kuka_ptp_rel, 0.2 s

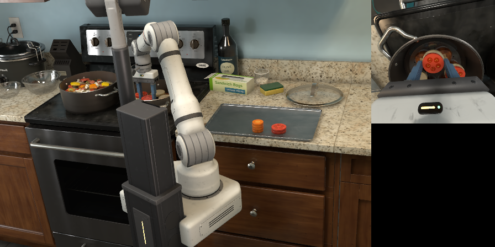R joints -64 30 86 1 64 45, 310 525 92, -1 0 -100, -33 95 0, 55. Torso joints 461. Base. Camera -996 -1084 923, 62 66 -43, 69 -71 -10

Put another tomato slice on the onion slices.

PTP_REL {A1 0.01, A2 0.28, A3 0.47, A4 0.01, A5 -0.71, A6 -0.02}
GRIP(65.1)
